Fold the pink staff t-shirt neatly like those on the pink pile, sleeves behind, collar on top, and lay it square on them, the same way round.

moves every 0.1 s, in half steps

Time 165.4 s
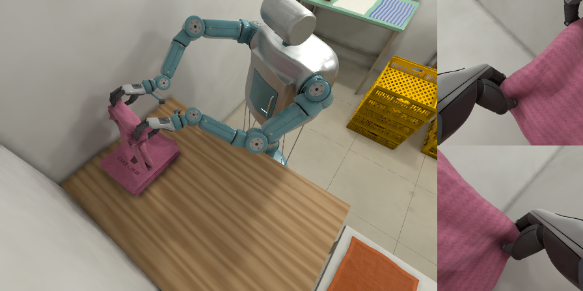C556 R388684426429556457452417470011t518538622i520564625m504564625e468641506 L422684384427557462551582526010t513462622i522437625m504436625e539697392

B538454557
Rm500493498 Lt504482493 B534458552
B530462546
B525468539
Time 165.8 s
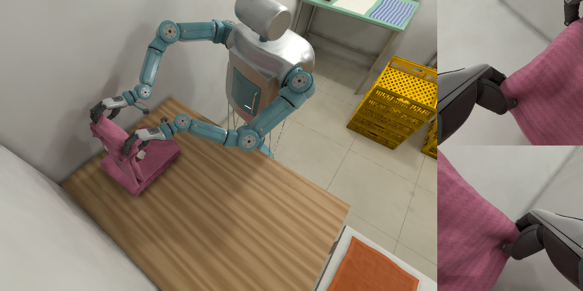C556 R376684404437556446458417463011t519538622i520563625m504563625e442641496 L417684368434557451546582534010t513462622i522438625m504436625e530697395

Rt499517494i500486496 Lm501506498 B520475530
B513483521
Rm500493497 B507491512
Rt499518493i500485495
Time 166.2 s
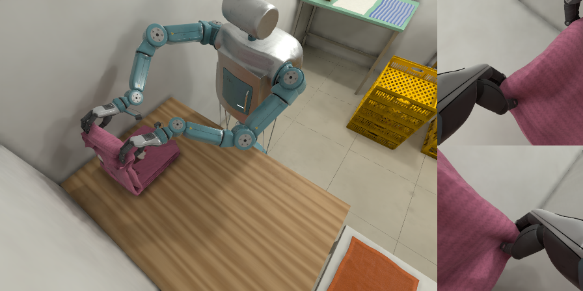C556 R372684394441556442460417460011t519538623i520563625m504563625e431641490 L415684361438557446543582537010t513462622i522438625m505436625e526697396

hold
Rm501492497
hold
hold
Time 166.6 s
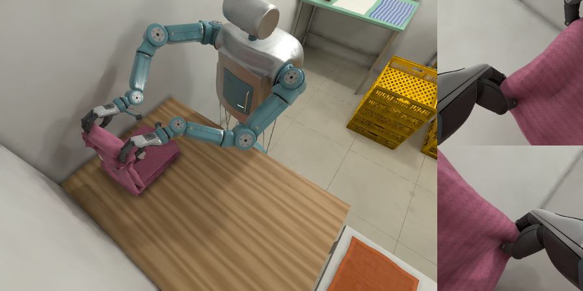C556 R372684394441556442460417460010t519538623i521563625m504563625e432641490 L415684361438557446543582537010t513462622i522438625m505436625e527697396

hold
hold
hold
hold
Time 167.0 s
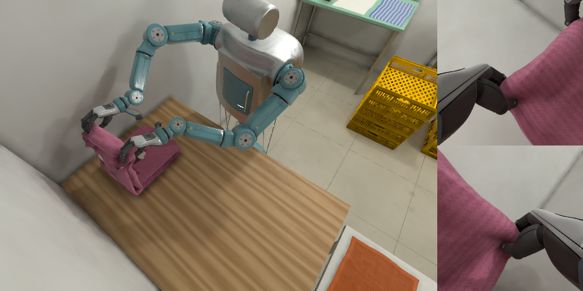C556 R372684394441556442460417460010t519538623i521563625m504563625e432641490 L415684361438557446543582537010t513462622i522438625m505436625e527697396

hold
hold
hold
hold
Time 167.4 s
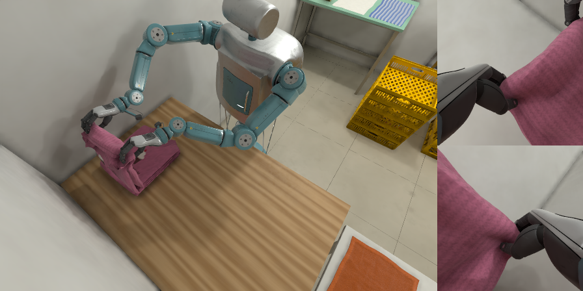C556 R372684394441556442460417460010t519538623i521563625m504563625e432641490 L415684361438557446543582537010t513462622i522438625m505436625e527697396

hold
hold
hold
hold
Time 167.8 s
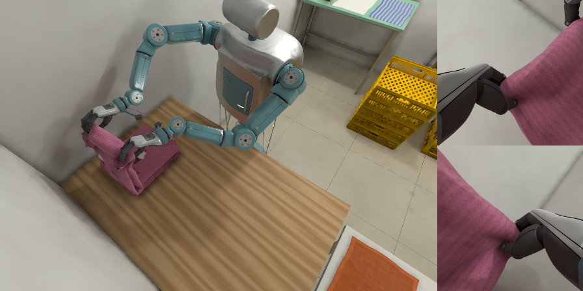C556 R372684394441556442460417460010t519538623i521563625m504563625e432641490 L415684361438557446543582537010t513462622i522438625m505436625e527697396

hold
hold
hold
hold
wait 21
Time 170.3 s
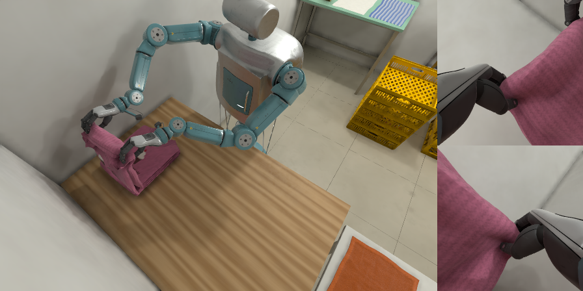C556 R372684394441556442460417460010t519538623i521563625m504563625e432641490 L415684361438557446543582537010t513462622i522438625m505436625e527697396

R497502500 L497502500
R492502499e496512501 L492502499
R486504498e494518505 L486504501498502501500
R480508500500502500500e492526503 L480506500
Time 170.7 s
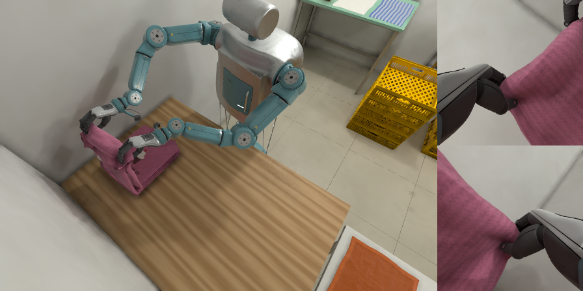C556 R370685394441556442460417460010t519538623i521563625m504563625e431643490 L413685361437556446543583536010t512462622i522438625m505436625e525697397

R477510500498502501500e496528501 L477508500500504500500e487482500
R474510500498502501500e496530498 L474508500501504502500e485476494
R475512497e498532497 L473512498500504503500e485474494
R473508498498502501500e499530496 L473508498e483470498
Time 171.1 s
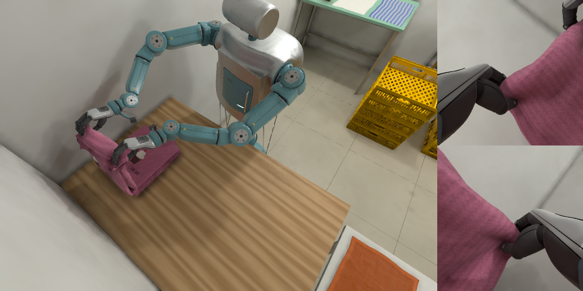C556 R365687393440556442460417461010t519538623i521563625m504563625e430649490 L407687361435556448543583535010t512462622i522438625m505436625e522692397

R474510500e501532492 L474508500498504501500e480470500
R475510497498502501500e503534490 L473510501e478468504
R472510497 L473510498498504501500e476468508
R473512498498502501500 L473510498e475468514
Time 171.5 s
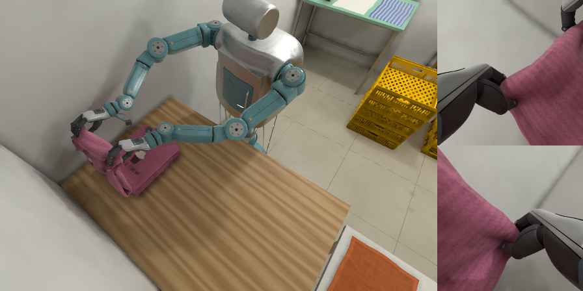C556 R359689393439555443460416462010t519538623i521563625m504563625e431656488 L402689360434555449543584533010t512462622i522438625m505436625e518685398

R479508499 L474508500e476466521
R482508499e507532492 L479506499501502502500
R484504500 L484504500
R488506501 L490504500500502500500
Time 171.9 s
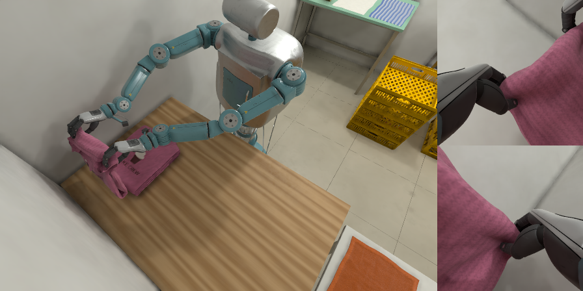C556 R355691393439555443460416463010t519538623i521563625m504563625e432662486 L397691360433554450543584533010t512462622i522438625m505436625e513679402

hold
R500500500498502501500
R500498500
hold
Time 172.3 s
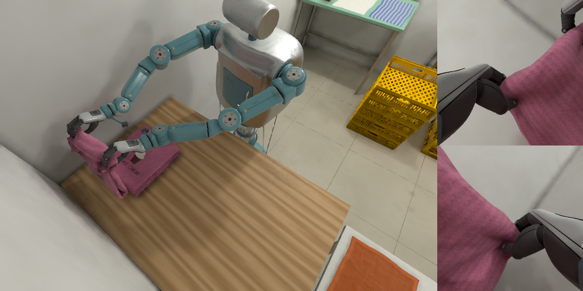C556 R354691393438554443460416464010t519538623i521563625m504563625e433663485 L397691360433554450544584532010t512462622i522438625m505436625e512678403

hold
hold
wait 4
R502504503 L502502503
R506508508e490502516 L505506506e509506488
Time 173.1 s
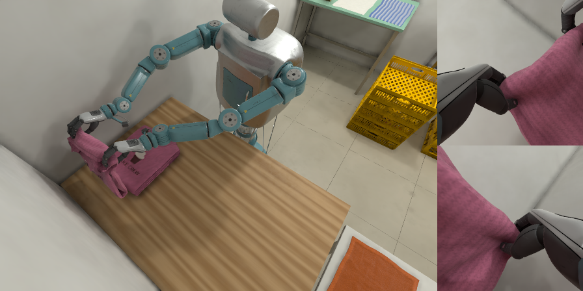C556 R355691393438554443460416464010t519538623i521563625m504563625e433663485 L397691361433554450544584533010t512462622i522438625m505436625e512679403

R510510513e486502524 L509510511e514510482
R512514516500502500500e484500528 L512512516e515516480
R516518518500504500500e485502530 L516518520500498500500e518518481
R518520519e485508532 L517522522e516516482
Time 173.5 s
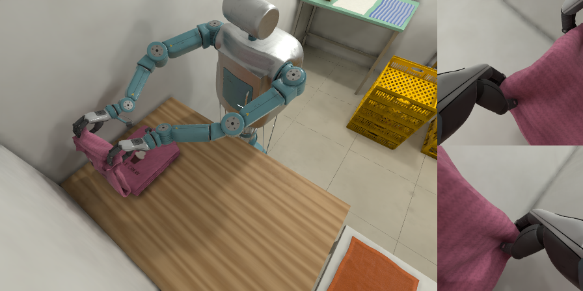C556 R358695397437554444459416464010t519538623i521563625m504563625e430663491 L400694364433554449543584533010t512462622i522438625m505436625e515682399

R516522520500502500500 L516524520498498501500e515512483
R514524522 L516524520e513508487
R516526520498502501500 L516524520498498501500e510508490
R516524520 L516524520e509512493
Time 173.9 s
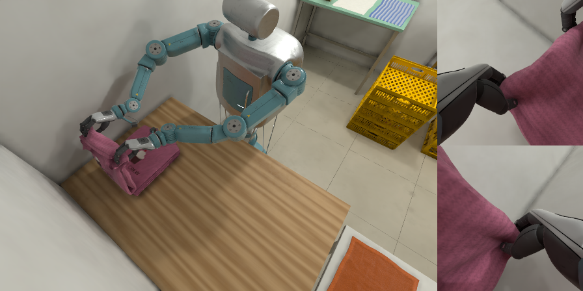C556 R361700401436553445459415466010t519538623i521563625m504563625e427665496 L404700369433553448542585532010t512462622i522438625m505436625e518684396

R516528520 L515526519501498502500e510518497
R513524520500502503500 L515524519e510518500
R512524516 L514524517498498501500e508516501
R511520514 L511520514
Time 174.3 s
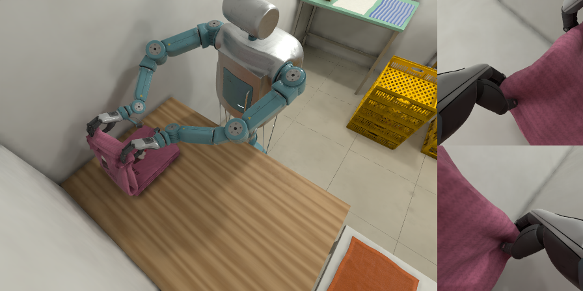C556 R364705405435552445460415466010t519538623i521563625m504563625e426667500 L407705372434553447541585533010t512462622i522438625m505436625e520687396

R509518511 L509518511
R505512506 L506512508
R502506503 L502506503
hold
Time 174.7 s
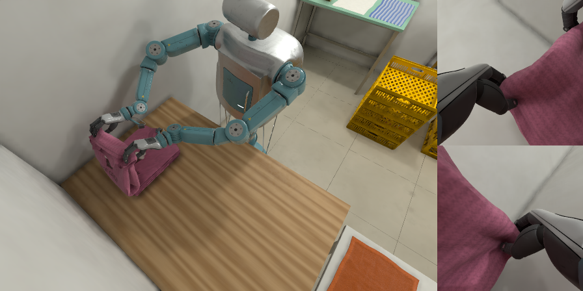C556 R365707406435553445460415466010t519538623i521563625m504563625e426668501 L407707374434553447541585533010t512462622i522438625m505436625e521689396

hold
hold
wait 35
R499500496 L500500497 B499501499
R497500490 L498500491 B496501498
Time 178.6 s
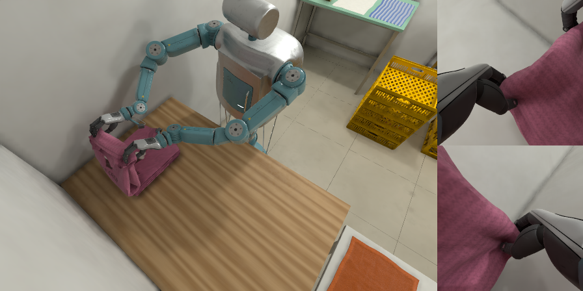C556 R365707406435553445460415466010t519538623i521563625m504563625e426668501 L407707374434553447541585533010t512462622i522438625m505436625e521689396

R495498481 L496498482500498500500 B493501496
R493498475498498501500 L496498478 B491501494
R489500470500496500500 L493498475500496500500 B489501493
R487500464500496500500 L492500471 B487501493
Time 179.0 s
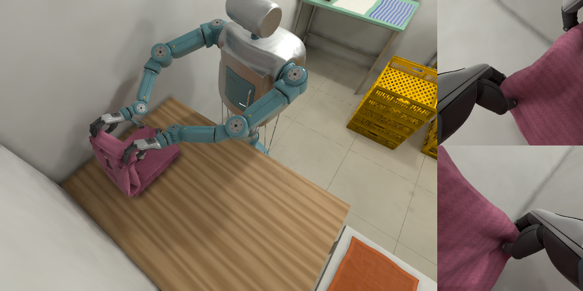C556 R365707406435553445460415466010t519538623i521563625m504563625e432671500 L407707374434553447541585533010t512462622i522438625m505436625e521688400

R489498466 L492498471500496503500 B487501492
R491500469500498500500 L495498471 B489501493
R492500473500498500500 L494500479500498500500 B491501494
R494500482 L495502484 B494500496
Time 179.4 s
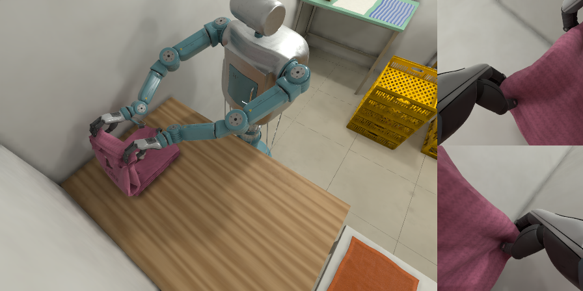C556 R365707406435553446459415467010t519538623i521563625m504563625e441674496 L407707374433552447541585533010t512462622i522438625m505436625e521686407

R497500492
L499500498
hold
hold
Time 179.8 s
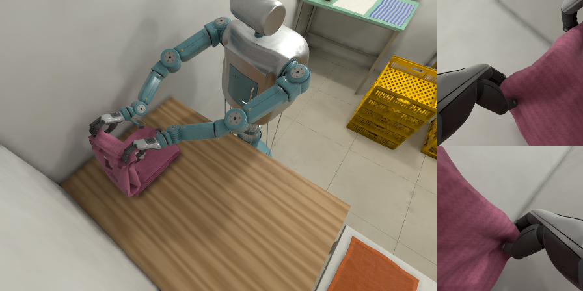C556 R365707406435553446459415467010t519538623i521563625m504563625e443675496 L407707374433552447541585533010t512462622i522438625m505436625e520686408

R501498502
hold
hold
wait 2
R502502503 L502502503
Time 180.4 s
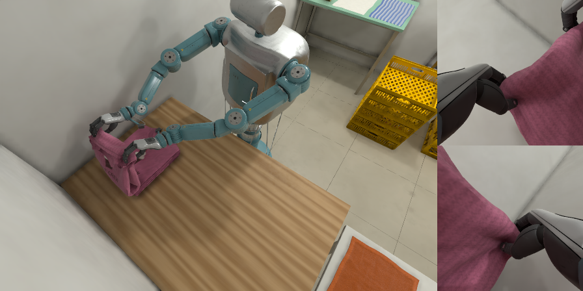C556 R365707406435553446459415467010t519538623i521563625m504563625e443675496 L407707374433552447541585533010t512462622i522438625m505436625e520686408

R505508506 L505506506
R507512509 L507512509
R511516511498500501500 L510516513498498501500
R514518515 L514518517
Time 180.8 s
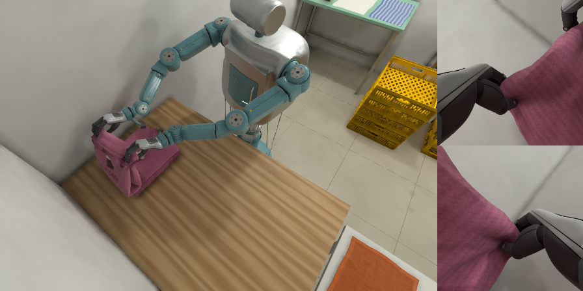C556 R366709408434552445460415467010t519538623i521563625m504563625e441675498 L409709375434552446541585532010t512462622i522438625m505436625e521688407

R515522519 L515520519500500503500
R515522519500500503500 L516522518500500503500
R515522519 L516524518498498501500
R515522519498498501500 L515522519498498501500
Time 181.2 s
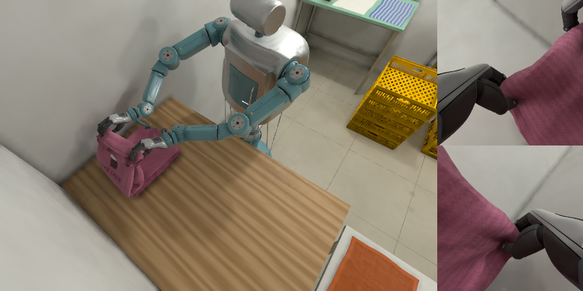C556 R370714412434551445461414467010t519538623i521563625m504563625e440677503 L412714379433551445539586532010t512462622i522438625m505436625e524692407

R515522519 L515522519
R515522519498500501500 L515522519
R515522519 L515522519498498501500
R515524519 L515522519
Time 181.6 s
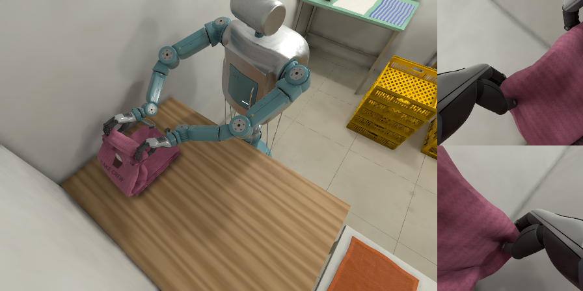C556 R373719416433550445461413468010t519538623i521563625m504563625e439679507 L415719383434550445539587532010t512462622i522438625m505436625e526695407

R513524520500498503500 L515522519500498503500
R513522520e497504510 L515522519
R514522517498498501500 L515522519498500501500
R512518516 L512520516498500501500
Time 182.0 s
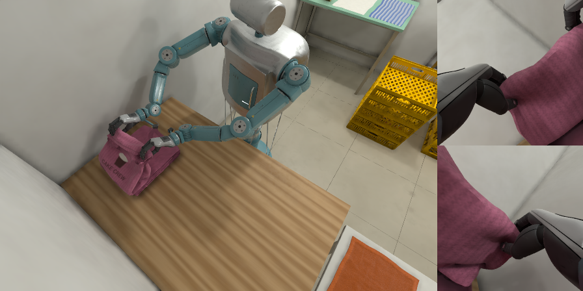C556 R376723420433549443463413468010t519538623i521563625m504563625e438680509 L418723387433549444537587532010t512462622i522438625m505436625e528699409

R511518514 L511518514
R509514511 L507512512498500501500
R506508508498500501500 L506508508
hold
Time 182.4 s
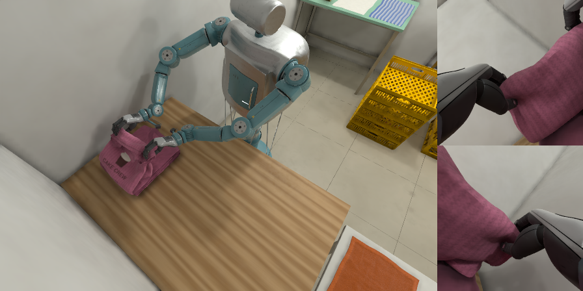C556 R378726422433548443463412469010t519538623i521563625m504563625e438681511 L420726390433548443537588531010t512462622i522438625m505436625e528701410

L501502502
R500500500
L500500500
hold
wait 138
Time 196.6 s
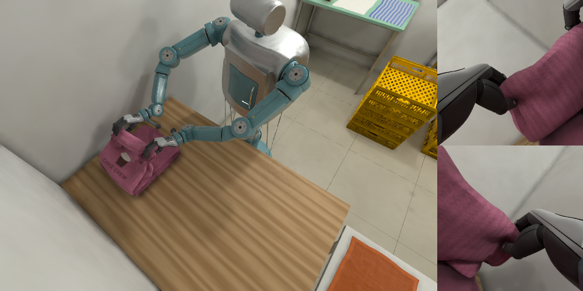C556 R378726422433548443463412469010t519538623i521563625m504563625e438682511 L420726390433548443537588531010t512462622i522438625m505436625e529701410

R495496494 L495494494
R489488486 L492488486
R484480477 L486480478
R478472472 L479474473
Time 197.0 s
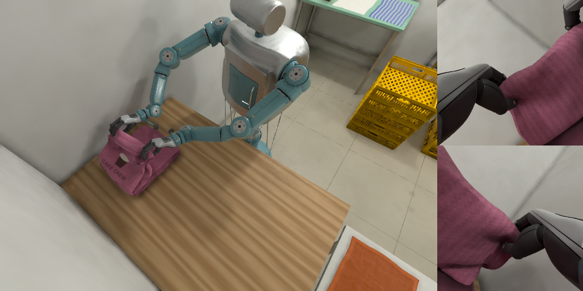C556 R375724419433548443463412469010t519538623i521563625m504563625e439681509 L418723386433548443537588531010t512462622i522438625m505436625e527699409

R474466467 L474466467
R473460465 L473462465
R474458464500502500500 L474456464
R475456468 L477454467
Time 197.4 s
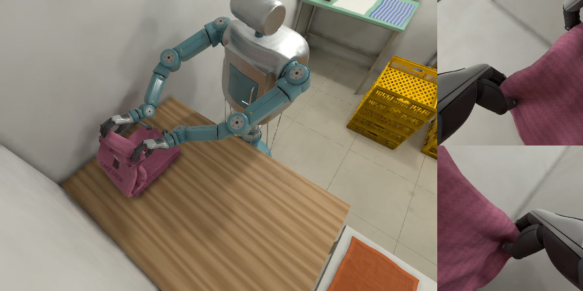C556 R370715412433548444463412469010t519538623i521563625m504563625e441680502 L412715379433548443537588531010t512462622i522438625m505436625e523693410

R479452473 L478454472
R482450476 L480452475
R483450478500498503500 L483450475498500501500
R486448478 L484448477
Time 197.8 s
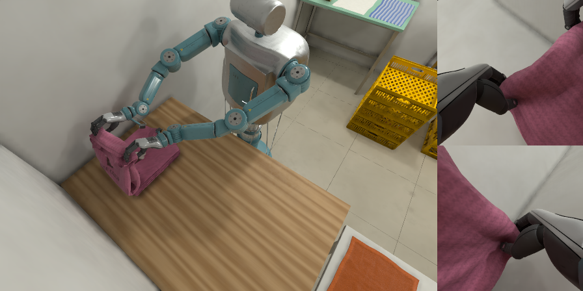C556 R365705406433548443464412469010t519538623i521563625m504563625e442676497 L408705374433548443537588531010t512462622i522438625m505436625e520687409

R488446481497498502500 L486446478498500504500
R491444482497496502500 L490444480498498504500
R493448485 L492448483e494470489
R494454489498498501500 L495452487498498501500e496472488
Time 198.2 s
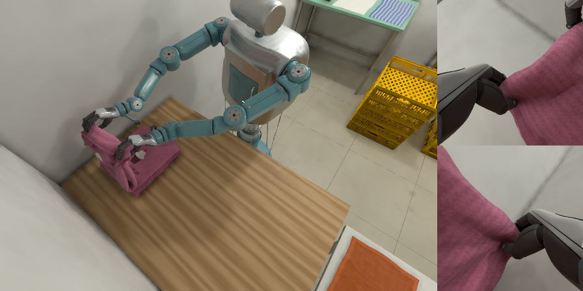C556 R364694403434546441465411469010t519538623i521563625m504563625e442672495 L405694370433546442535589530010t512462622i522438625m505436625e518681408

R497464492498498501500 L495464491e497480492
R499474496 L498476494e498486494
R499486498 L499486496e499490496
hold
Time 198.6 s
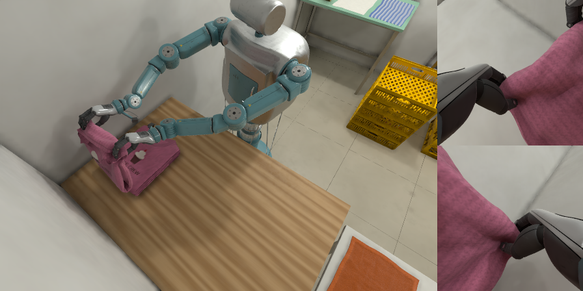C556 R363689402434546440466411470010t519538623i521563625m504563625e442669495 L405689368433546442535589530010t512462622i522438625m505436625e518678407

hold
hold
hold
hold
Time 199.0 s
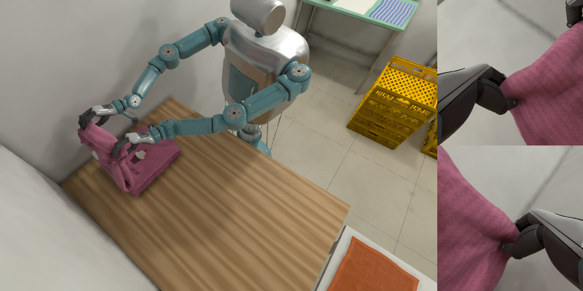C556 R363689402434546440466411470010t519538623i521563625m504563625e442669495 L405689368433546442535589530010t512462622i522438625m505436625e518678407

hold
hold
hold
hold
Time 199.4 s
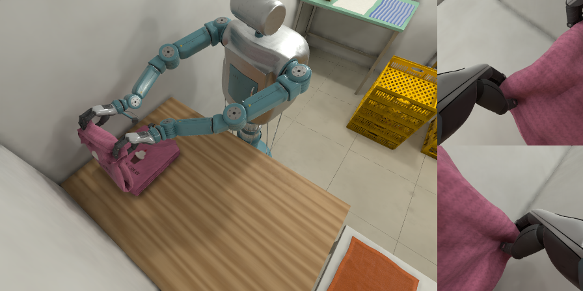C556 R363689402434546440466411470010t519538623i521563625m504563625e442669495 L405689368433546442535589530010t512462622i522438625m505436625e518678407

hold
hold
hold
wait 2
R500498500
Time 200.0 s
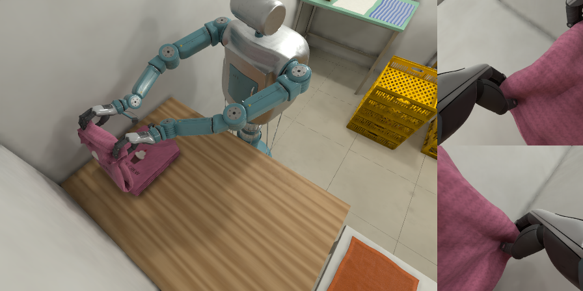C556 R363689402434546440466411470010t519538623i521563625m504563625e442669495 L405689368433546442535589530010t512462622i522438625m505436625e518678407

L501498502
R500496500e491496507 L501496502e503508488
Re483498514 Le504516479
Re478502517 Le503522475
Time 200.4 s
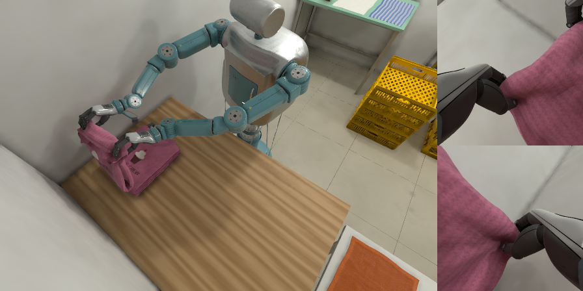C556 R363689402434546440466411470010t519538623i521563625m504563625e440669496 L405689369433546442535589530010t512462622i522438625m505436625e518679404

R500498500e478504517 Le502524473
Re476506518 Le503526472
Re476508518 Le501528472
Re478510517 Le501530472
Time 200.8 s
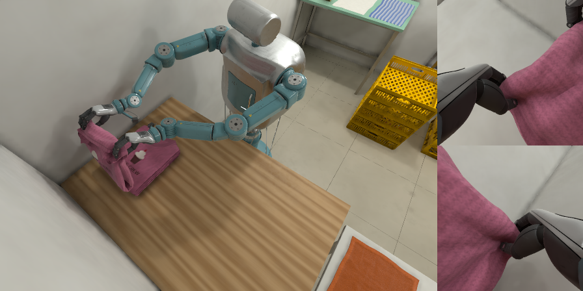C556 R363689402434546441466411470010t519538623i521563625m504563625e436670500 L405689369433546442535589530010t512462622i522438625m505436625e519685398

Re481510515 Le499530476
Re483510514 L502498499500500503500e498526478
R500498500e485510510 L500500500e498522481
R500502500e488510507 Le498518484
